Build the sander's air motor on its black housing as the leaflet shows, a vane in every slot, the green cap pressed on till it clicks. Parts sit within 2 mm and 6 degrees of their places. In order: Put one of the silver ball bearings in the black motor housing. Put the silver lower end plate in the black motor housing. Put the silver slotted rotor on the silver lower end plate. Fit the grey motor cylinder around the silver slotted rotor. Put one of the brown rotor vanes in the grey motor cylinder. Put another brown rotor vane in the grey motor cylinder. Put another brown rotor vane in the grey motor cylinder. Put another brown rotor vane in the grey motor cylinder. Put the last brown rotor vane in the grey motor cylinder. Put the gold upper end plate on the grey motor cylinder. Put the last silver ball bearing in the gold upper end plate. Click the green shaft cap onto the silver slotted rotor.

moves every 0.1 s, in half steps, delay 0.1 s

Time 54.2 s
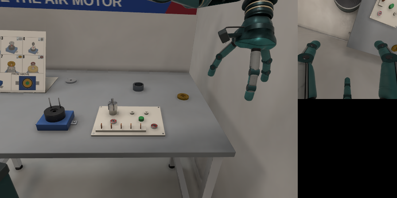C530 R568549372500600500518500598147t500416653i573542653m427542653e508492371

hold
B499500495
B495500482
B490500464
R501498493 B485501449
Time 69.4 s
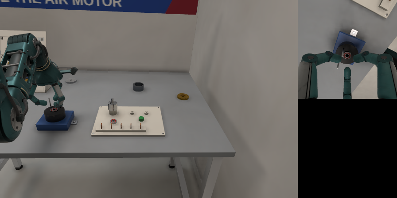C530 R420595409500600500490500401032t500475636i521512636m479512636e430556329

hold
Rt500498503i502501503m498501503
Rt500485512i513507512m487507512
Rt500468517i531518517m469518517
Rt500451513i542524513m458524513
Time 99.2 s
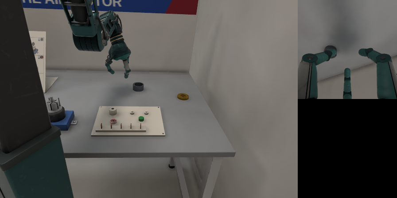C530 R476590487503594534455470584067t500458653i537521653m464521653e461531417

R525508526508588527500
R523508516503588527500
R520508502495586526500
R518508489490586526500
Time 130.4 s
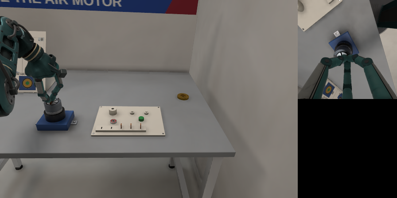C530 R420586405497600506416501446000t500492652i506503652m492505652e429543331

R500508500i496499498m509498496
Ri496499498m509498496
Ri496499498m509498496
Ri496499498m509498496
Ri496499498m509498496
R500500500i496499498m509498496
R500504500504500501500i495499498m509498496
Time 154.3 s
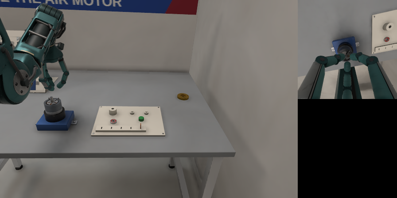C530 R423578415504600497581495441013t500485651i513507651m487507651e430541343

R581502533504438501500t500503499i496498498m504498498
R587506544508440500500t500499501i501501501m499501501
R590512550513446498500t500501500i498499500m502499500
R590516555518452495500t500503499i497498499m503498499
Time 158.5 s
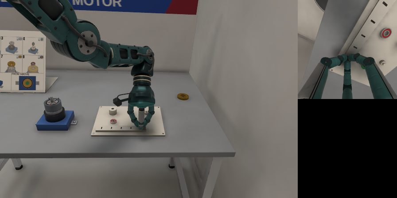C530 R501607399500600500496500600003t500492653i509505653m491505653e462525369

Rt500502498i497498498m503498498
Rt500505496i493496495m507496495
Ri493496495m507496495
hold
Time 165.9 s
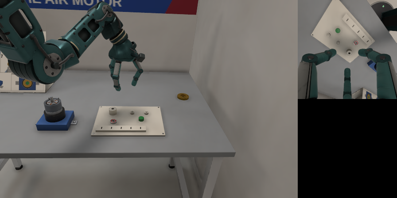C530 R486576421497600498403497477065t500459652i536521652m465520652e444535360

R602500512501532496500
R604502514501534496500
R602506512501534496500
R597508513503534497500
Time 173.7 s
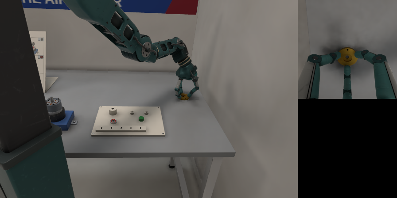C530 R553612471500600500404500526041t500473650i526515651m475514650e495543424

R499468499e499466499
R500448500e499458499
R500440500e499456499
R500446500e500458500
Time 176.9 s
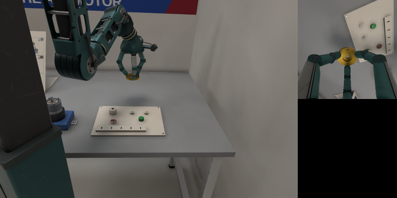C530 R485578448501600500431500428041t500472651i527515652m475514650e457543375

R403498455499460501500
R403498452500458503500
R403498452500458503500
R403500449500460503500
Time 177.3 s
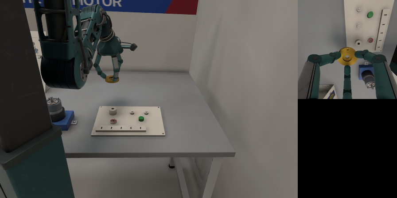C530 R464578438501600500456500410041t500472651i527515652m475514650e457541360

R404502448500460503500
R406502446500458503500
R406502446499458501500
R405502443499458501500
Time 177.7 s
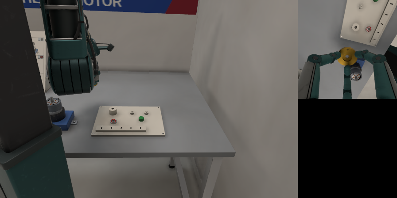C530 R447578428501600500481500402041t500472651i527515652m475514650e463539352

R407504442500456503500
R410508442500454503500
R414510443499454501500
R430512452497460503500
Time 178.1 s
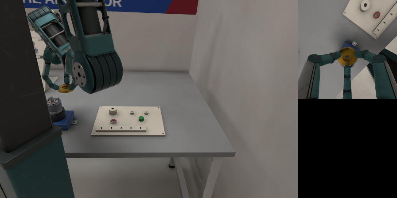C530 R426579414501600501518501402041t500472651i527515652m475514650e479538357

R449514467497470503500
R472510483499484501500
R490504493
hold
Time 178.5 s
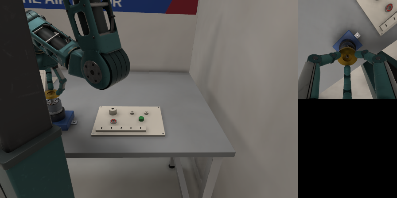C530 R419581410501600500532500405041t500472651i527515652m475514650e480538361

hold
R500500497499500501500
R500500497499498501500
R500500497
R500502497
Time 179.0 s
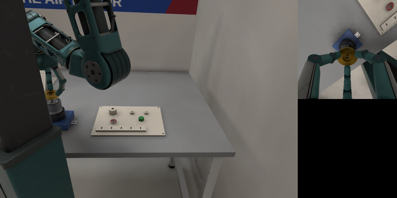C530 R419581410500600500532500405041t500472651i527515652m475514650e481538360

R500504500
R500504500
R500504500
R500506500
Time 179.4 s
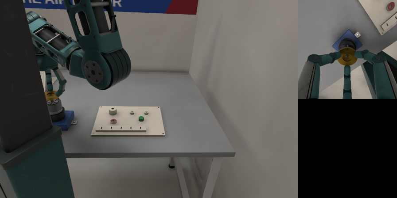C530 R419582409500600500532500405041t500472651i527515652m475514650e481538360

R500506500
R501504499
hold
hold
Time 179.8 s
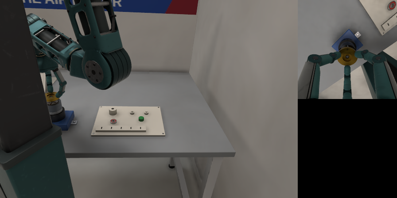C530 R419583409500600499532499405041t500472651i527515652m475514650e481538360

hold
R499506501
R499512501
R500510500
R501506499
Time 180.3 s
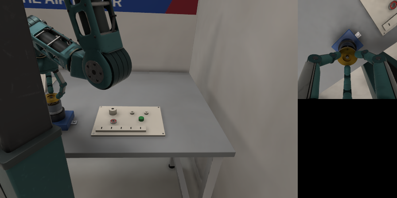C530 R419585409500600499532500405041t500472651i527515652m475514650e481538360

R500504500
R500504500
R500504500
R500504500
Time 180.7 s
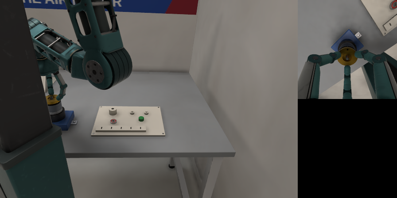C530 R419586409500600500532500405041t500472651i527515652m475514650e482538360

hold
hold
hold
R500502500
R500506500
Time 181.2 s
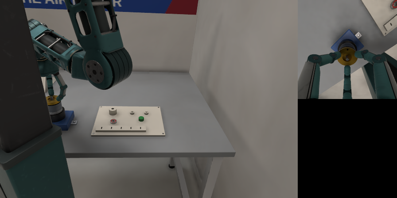C530 R419587409500600500532500405041t500472651i527515652m475514650e482538360

R500506500t500509497i484491493m514492494
Rt500498500i497498498m501499499
Rt500490502i506504501m492505502
Rt500488502i508505501m490506502
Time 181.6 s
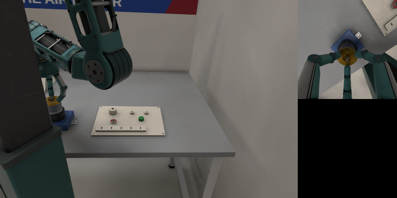C530 R419588409500600500532500405043t500471650i527515651m474515651e482538360

Rt500487502i509505501
Rt500493501i504502501m496502501
Rt500499500
Rt500502500
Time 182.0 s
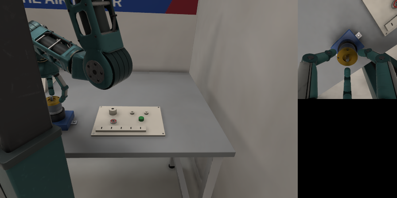C530 R419588409500600500532500405063t500460653i534520653m466520653e482538360

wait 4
Rt500493502i505503501m495503501
Rt500483503i518510503m482510503
Rt500468502i529517501m471517501
Rt500463498i531518498m469518498
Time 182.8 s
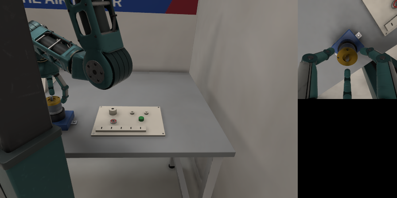C530 R419588409500600500532500405099t500443656i550529656m450529656e482538360

Rt500475497i523513496m477513496
Rt500486497i512507497m488507497
Rt500494499
hold
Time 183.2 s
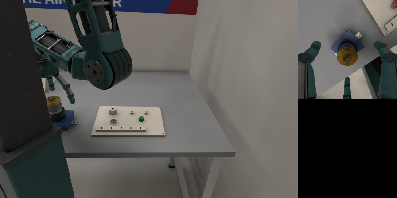C530 R419588409500600500532500405147t500417653i572542652m428542652e482538360

hold
R501476499500502500500t500507500i497498500m503498500
R503454500500506500500t500513500i492496500m508496500
R510458501500522500500t500512500i489494500m511494500
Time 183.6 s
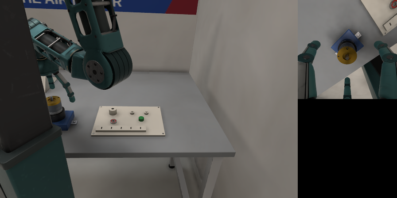C530 R419583409500600500531500405141t500421653i569540653m431540653e481538360

R520474502499542499500t500509500i490494500m510494500
R531486501499560499500t500506500i490494500m510494500
R543492501501570499500t500505500i490494500m510494500
R552498502501576499500t500505499i490494500m510494500
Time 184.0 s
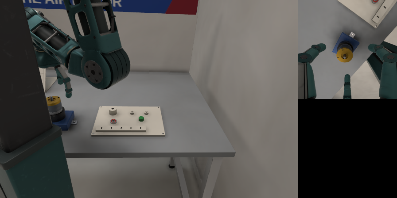C530 R426579409500600500491500400114t500432653i556532653m444532653e481538361

R558504505499580499500t500506499i490494500m510494500
R561510504499580499500t500508500i490494500m510494500
R561514504501580499500t500508500i490494500m510494500
R563518506501580499500t500509500i490494497m510494497
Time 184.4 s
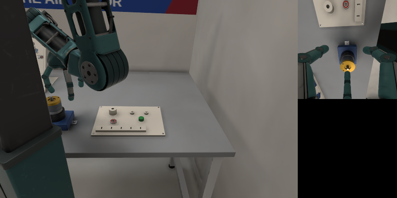C530 R437580410499600500444499417093t500439653i545526653m455526652e479538359

R564522507501580499500t500509500i490494492m510494492
R563524511503580500500t500509500i490494488m510494488
R564528516504578501500t500510499i489494487m511494487
R566530517504578501500t500512493i490494491m510494491
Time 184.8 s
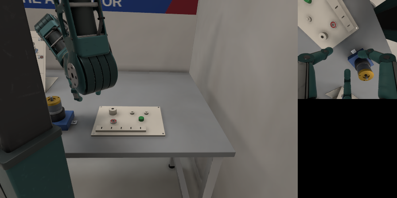C530 R452586413498600503405499470061t500452652i530517641m470517641e472538351

R567534515504580501500t500512489i492495496m508495496
R567538513503580500500t500512486i498499499m502499499
R565542508503578500500t500511491i497499500m503499500
R558544502500574500500t500509495
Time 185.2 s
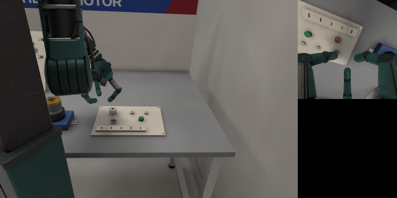C530 R464593415499600505402498521041t500467639i523513637m477514637e463539351

R548546495497570500500t500505500i499499500m501500500
R534546490494558500500t500498502i495497497m505497497
R521544486494544500500t500494501i499500500m501500500
R508542488494526500500t500501498
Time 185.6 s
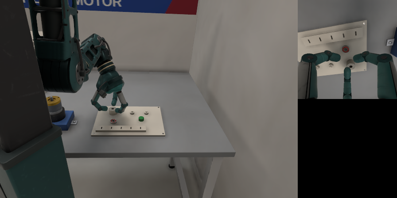C530 R474604413500600503425498566034t500470639i520511635m480511635e455541357

R501538490494510500500t500505498i502501501
R500524494
hold
hold
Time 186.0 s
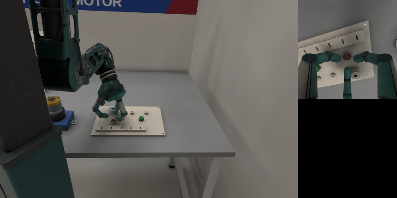C530 R474609411500600500428500569033t500475637i522512636m479512636e455541358

hold
R500506500
R500514500
R500522500
R500524500
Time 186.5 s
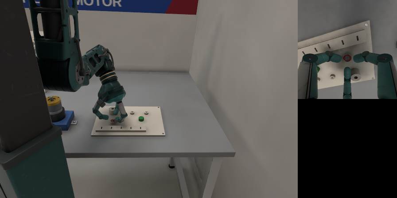C530 R474612411500600500428500569033t500475637i522512636m479512636e455541359

R500520500
R500512500
hold
hold
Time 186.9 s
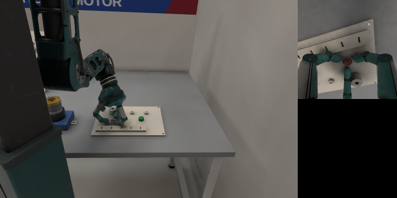C530 R474615411500600500428500569033t500475637i522512636m479512636e455541359

Rt500503500i498499500m502499500
Rt500505500i496498500m504497500
hold
Rt500504500i496498500m504497500
Rt500503500i496498500m504497500
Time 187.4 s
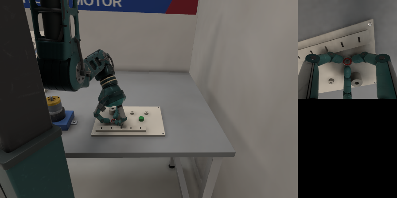C530 R474615411500600500427500569024t500479637i518511636m482510637e455541359

Rt500503500i496498500m504497500
Rt500499500i499500500m501500500
Rt500501498i497498497m503498497
Rt500502497i496497496m504497496
Ri496498497
